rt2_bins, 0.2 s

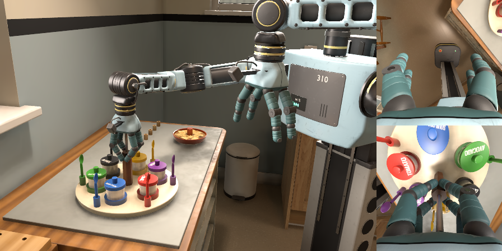R 586 -259 135, 1 -1 -100, 69 -72 1, 0, tips 18 -10 131, 19 7 132, -19 9 132, -19 -8 131. L 411 140 335, 0 0 -100, 0 -100 0, 112, tips 19 66 131, 19 -66 131, -19 -66 131, -19 66 131. Base. Camera 864 659 561, -44 -83 -33, -89 46 2

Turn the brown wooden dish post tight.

0 128 128 128 129 127 45 255 128 138 124 128 118 122 128 114 122 128 136 123 128 128 128 128 128 128 0 128 128 128 128 128 128 128 128 128 128 128 128 128 128 128
